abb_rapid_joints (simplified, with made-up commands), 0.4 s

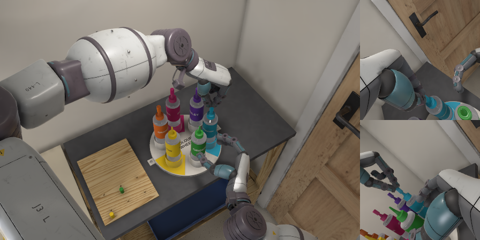R joints 23 16 -50 126 -56 -70 143, 576 45 962, 83 51 -20, 52 -85 0, 63, tips 21 16 153, 34 99 154, 9 99 154. L joints 123 37 -112 97 127 -45 -47, 690 22 1041, -1 -1 -100, -2 100 -1, 0, tips 21 -50 153, 25 -64 155, 9 -56 80. Torso joints 495. Base. Camera 129 215 1757, 58 -10 -81, -18 -98 -1
T_ROB_R: MoveAbsJ [23.1,15.9,-50.5,125.9,-56.0,-69.8,142.6], v10, fine, tool0;
T_ROB_R: g_MoveTo 62.7;
T_ROB_R: Set_thumb [21.0,16.2,153.1];
T_ROB_R: Set_index [33.7,99.2,154.0];
T_ROB_R: Set_middle [9.3,99.4,154.1];
T_ROB_L: MoveAbsJ [123.4,37.4,-112.4,96.8,126.8,-45.2,-47.3], v10, fine, tool0;
T_ROB_L: g_MoveTo 0.0;
T_ROB_L: Set_thumb [20.8,-49.7,153.3];
T_ROB_L: Set_index [25.1,-64.0,154.7];
T_ROB_L: Set_middle [8.7,-55.7,79.8];
Set_torso [494.7];
Set_base [0.0,0.0,0.0];

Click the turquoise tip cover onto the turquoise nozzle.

T_ROB_R: MoveAbsJ [23.3,15.8,-50.5,126.3,-56.1,-70.0,142.3], v20, fine, tool0;
T_ROB_R: g_MoveTo 62.8;
T_ROB_R: Set_thumb [20.9,15.8,153.2];
T_ROB_R: Set_middle [9.2,100.1,154.1];
T_ROB_L: MoveAbsJ [126.1,39.4,-113.2,99.5,126.1,-44.9,-44.0], v50, fine, tool0;
T_ROB_L: g_MoveTo 3.9;
T_ROB_L: Set_thumb [21.7,-37.7,153.3];
T_ROB_L: Set_index [23.1,-79.0,155.9];
T_ROB_L: Set_middle [8.7,-55.8,86.8];
Set_torso [493.6];
Set_base [0.0,-0.1,0.0];
